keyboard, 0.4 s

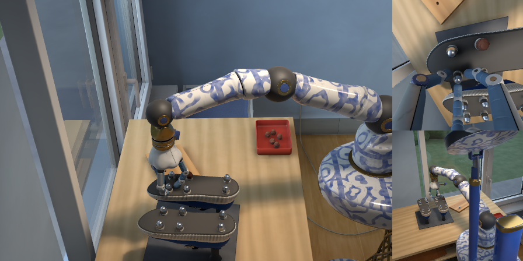R -141 1103 1208, 0 100 0, 67 0 -74, 29, tips 0 -23 147, 20 11 146, -19 12 147. Base. Camera 1278, -3 60 80, 100 6 0

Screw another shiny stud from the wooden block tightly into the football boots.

> f1 q26 x13 thumb 0 3 -1 index -3 -1 -1 middle 2 -1 -1
